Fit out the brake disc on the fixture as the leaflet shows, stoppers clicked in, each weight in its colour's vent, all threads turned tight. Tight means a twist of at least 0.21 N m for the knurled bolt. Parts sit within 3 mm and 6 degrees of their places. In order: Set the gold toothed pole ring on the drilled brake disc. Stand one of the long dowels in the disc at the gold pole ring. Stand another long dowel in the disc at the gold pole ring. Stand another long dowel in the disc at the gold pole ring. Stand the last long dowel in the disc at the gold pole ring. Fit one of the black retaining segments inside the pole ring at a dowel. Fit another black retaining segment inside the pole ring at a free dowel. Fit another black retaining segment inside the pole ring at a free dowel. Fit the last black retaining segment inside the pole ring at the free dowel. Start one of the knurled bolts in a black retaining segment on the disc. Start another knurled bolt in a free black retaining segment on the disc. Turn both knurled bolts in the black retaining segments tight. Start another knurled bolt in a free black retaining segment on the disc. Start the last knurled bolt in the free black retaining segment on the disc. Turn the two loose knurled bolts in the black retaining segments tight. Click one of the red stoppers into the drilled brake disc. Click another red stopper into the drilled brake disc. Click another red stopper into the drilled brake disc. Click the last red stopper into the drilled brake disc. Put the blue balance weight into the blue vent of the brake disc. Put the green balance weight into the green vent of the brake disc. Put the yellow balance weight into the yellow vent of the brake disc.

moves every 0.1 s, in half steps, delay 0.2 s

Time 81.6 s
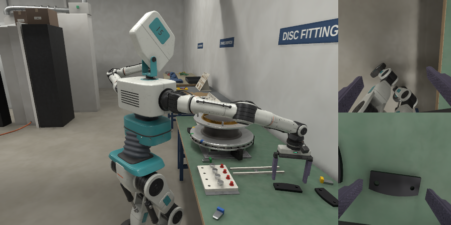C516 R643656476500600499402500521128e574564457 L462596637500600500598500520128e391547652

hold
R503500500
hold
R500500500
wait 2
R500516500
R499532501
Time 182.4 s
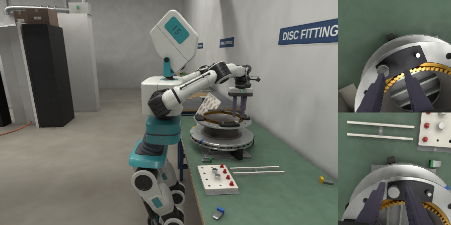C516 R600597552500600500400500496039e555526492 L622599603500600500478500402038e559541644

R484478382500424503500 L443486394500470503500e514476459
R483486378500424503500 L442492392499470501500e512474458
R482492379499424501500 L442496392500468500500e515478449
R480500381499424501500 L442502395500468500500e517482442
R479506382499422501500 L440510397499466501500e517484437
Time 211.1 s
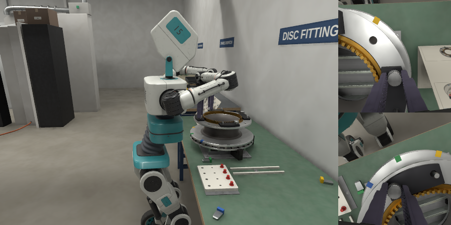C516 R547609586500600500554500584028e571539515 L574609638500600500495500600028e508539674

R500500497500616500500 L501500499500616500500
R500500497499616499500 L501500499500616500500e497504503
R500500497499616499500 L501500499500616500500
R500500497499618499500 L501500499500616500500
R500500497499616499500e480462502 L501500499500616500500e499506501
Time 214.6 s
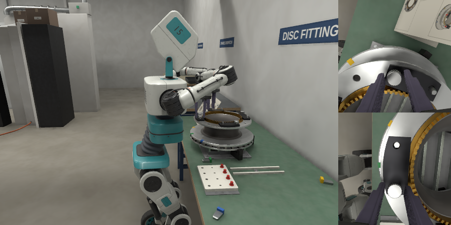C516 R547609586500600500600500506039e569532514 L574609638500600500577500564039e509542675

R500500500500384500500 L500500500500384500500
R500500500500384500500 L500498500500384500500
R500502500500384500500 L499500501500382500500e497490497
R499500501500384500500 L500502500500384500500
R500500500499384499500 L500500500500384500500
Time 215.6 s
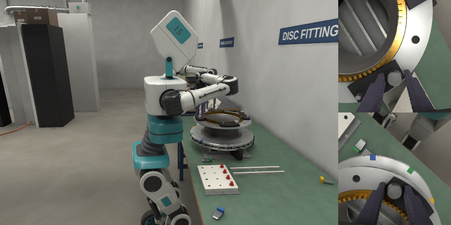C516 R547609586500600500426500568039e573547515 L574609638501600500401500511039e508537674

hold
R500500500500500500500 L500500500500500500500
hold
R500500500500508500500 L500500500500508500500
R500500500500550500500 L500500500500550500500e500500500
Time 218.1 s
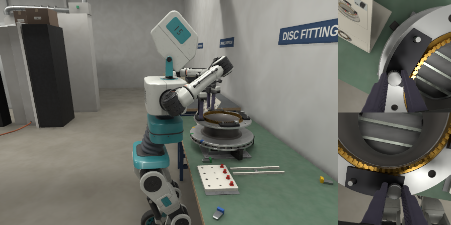C516 R547609586500600500487500401028e561520515 L574609638500600500548500412028e509545676

R499500499500608500500 L500500500500608500500
R499500499500566500500 L500500500500566500500
R500500500500522500500 L500500500500522500500
hold
hold
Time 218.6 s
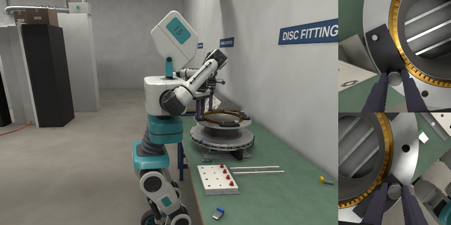C516 R547609586500600500423500436028e555513516 L574609638500600500476500403027e509546676

R500500500500500500511 L500500500500500500511
hold
hold
hold
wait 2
R500498500500490500500 L500500500500492500500
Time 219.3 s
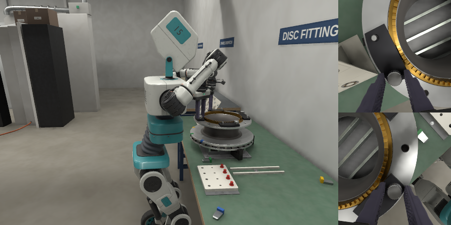C516 R547609586500600500423500436039e555513516 L574609638500600500476500403038e509546676

R500498500500450500500 L500500500500452500500e497490500
R500500500500408500500 L500500500500408500500
R500502500500388500500 L501500499500388500500
R500502500500386500500 L501502499500384500500e499494499
R500500500500386500500 L500500500500386500500
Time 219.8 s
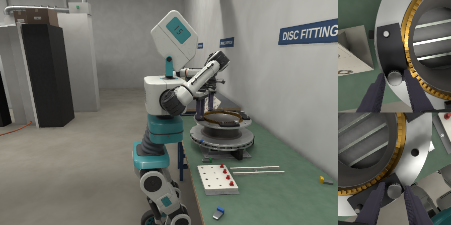C516 R547609586500600500462500408039e560519515 L574609638500600500523500403038e509545676

R500500500500386500500 L500498500500386500500
R500500500500386500500 L500500500500384500500e499490499
R499500501500384500500 L499500501500384500500
R500500500500384500500 L500500500500386500500
R500500500500386500500 L500500500500386500500e499492499
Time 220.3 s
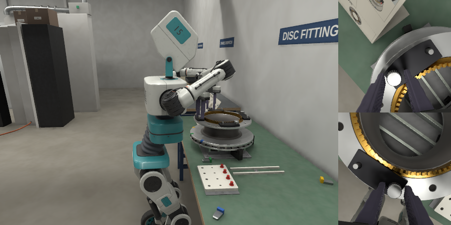C516 R547609586500600500566500425039e567528514 L574609638500600500598500478038e509543675

R500500500500386500500 L500500500500386500500
R500502500500386500500 L499500499500386500500
R500502500500386500500e508520500 L500500500500384500500e497490497
R500500500500386500500 L500500500500384500500
R500500500500384500500 L500500500499386501500
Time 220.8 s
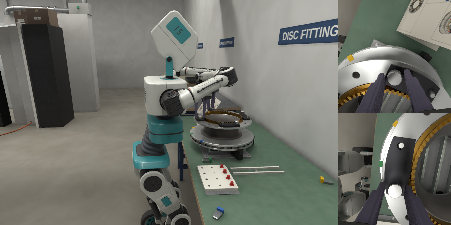C516 R547609586500600500599500515039e570535514 L574609638500600500572500570038e508542675

R500500500500384500500 L500500500499386501500e500492497
R500500500500386500500 L500500500500386500500
R499500501499386501500 L500500500500386500500e497488497
R500500500499386499500 L500500500500384500500
R500500500500386500500 L500500500500384500500
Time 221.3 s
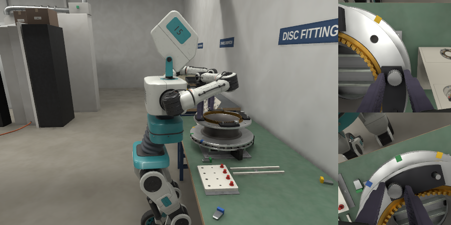C516 R547609586500600501530499595039e572541514 L574609638500600500469500595038e508540674

R500500500500384500500 L500500500500386500500e497488497
R500500500500384500500 L500500500500386500500
R500500500500386500500 L500500500500386500500
R500500500499386499500 L500500500499386499500e497490497
R500500500499386499500 L500500500499384499500
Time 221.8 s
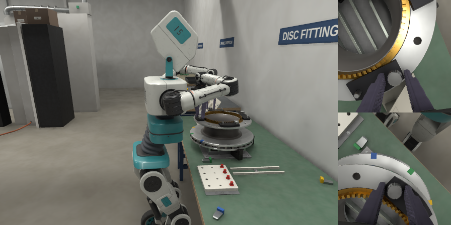C516 R547609586500600501421500561039e573548515 L574609638500600500400500503038e508537673

R500500500500394500475 L500498500500392500475
R500502500500434500500 L500500500500434500500
R500500500500478500500
L500500500500498500500
hold
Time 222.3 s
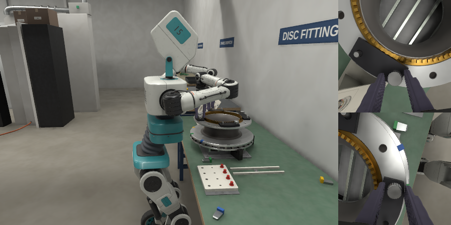C516 R547609586500600500402500481039e573550516 L574609638500600500432500427038e507535673

hold
L500500500
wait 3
R500500500500548500500 L500500500500550500500e501498499
R500500500500598500500 L500500500500598500500
R500500500500614500500 L500500500500612500500
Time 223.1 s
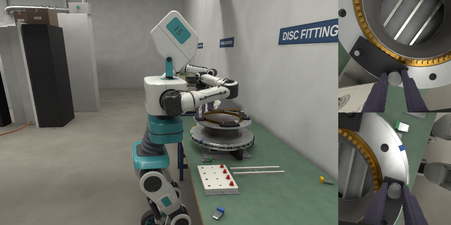C516 R547609586500600500400500496028e573550516 L574609638500600500421500439028e507535673

R500500500500614500500 L500500500500614500500e503510503
R500500500500616500500e497480497 L500500500500616500500
R500500500500616500500 L500500500500616500500
R500500500500614500500 L500500500500614500500e501508501
R500500500500614500500 L500500500500614500500
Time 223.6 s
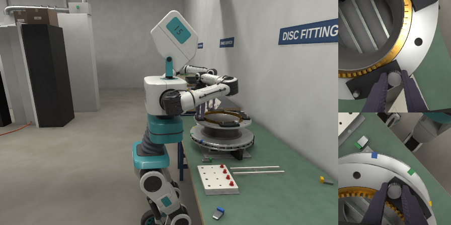C516 R547609586500600500452500588028e572545515 L574609638500600500410500543028e508538674

R500500500500616500500 L500500500501616499500
R500500500500616500500 L500500500501616499500e501506501
R501500499500614500500 L500500500500614500500
R501500499500614500500e493472496 L500500500500614500500
R500500497500616500500 L500500500500616500500
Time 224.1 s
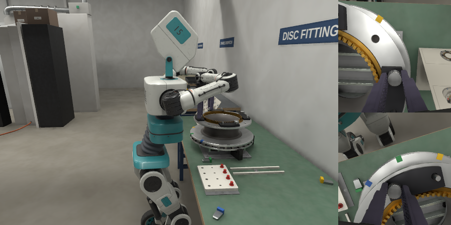C516 R547609586500600500548500588028e572541515 L574609638500600500487500599028e508540674

R500500497500616500500 L500500500500616500500e503504500
R500500497499614499500 L500500500500614500500
R500500497499614499500 L501500499500614500500
R500500497499616499500 L501500499500616500500e503506500
R500500497499616499500 L501500499500616500500
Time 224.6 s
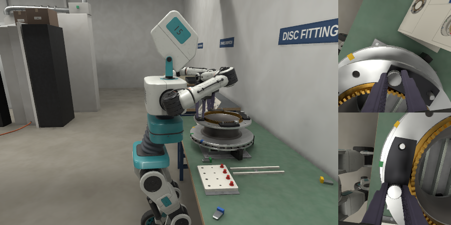C516 R547609586500600500600500496028e569534514 L574609638500600500583500556028e508542675

R500500497500614500500 L500500500500614500500e499502501
R499500499500614500500 L500500500500614500500
R499500499500614500500 L500500500500616500500
R499500499500614500500e474462505 L500500500500616500500e499506501
R499500499500616500500 L500500500500614500500
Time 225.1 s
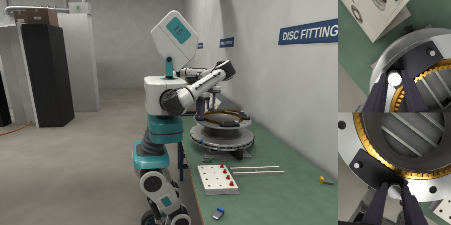C516 R547610586500600501541500409028e566526514 L574610638500600500587500450028e509544675

R499500499500616500500 L499500499500616500500
R501500499500616500500 L499500499500618500500e499502501
R501500499499610501500 L500500500500612500500
R500500497499570501500 L501500499500570500500
R500500500500526500500 L500500500500526500500
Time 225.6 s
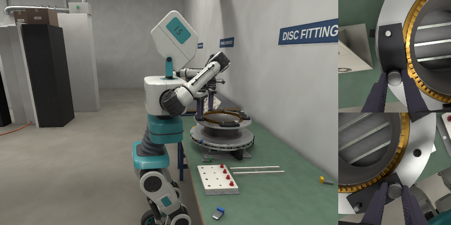C516 R547610586500600500431500428029e557515516 L574610638500600500487500401028e509545676

hold
hold
L500500500500516500500
L500500500500528500500
L500500500500520500500
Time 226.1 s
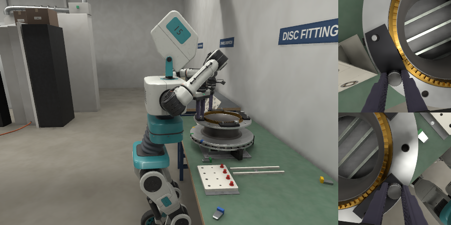C516 R547610586500600500423500436028e556514516 L574610638500600500475500403028e509546676

L500500500500508500500
hold
hold
R500500500500500500511 L500500500500502500511
hold
hold
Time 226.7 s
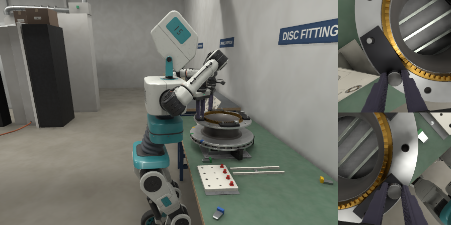C516 R547610586500600500423500436028e556514517 L574610638500600500465500406028e509546676

hold
hold
hold
R500486500 L500488500
R499464499 L500464500
R503452480500498500500 L486446488
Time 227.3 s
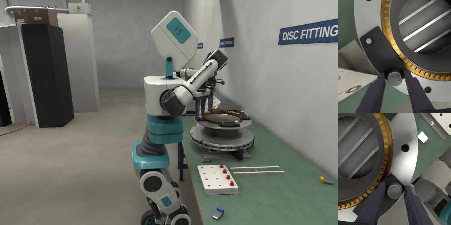C516 R547608586500600500423500436039e556514516 L574609638500600500464500407039e509546676

R511452448500496500500 L465438469e487474498
R518464417500496500493 L447444453500500500493e483474500
R518482397500496500500 L435460443e482480501
R518502389497496500500 L438478449
R518518389497496500500 L451488463
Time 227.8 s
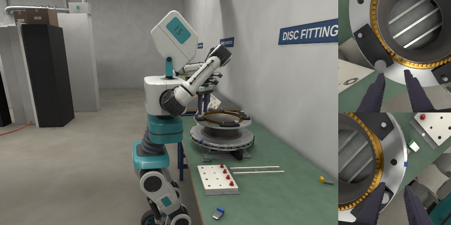C516 R551598569500600501425501434039e557507497 L563594629501600500464501407039e506540676

R520530390499496501500 L471496478
R521542394499496501500 L489500491
R522550399497496500500
R525556402
R526560406497498500500
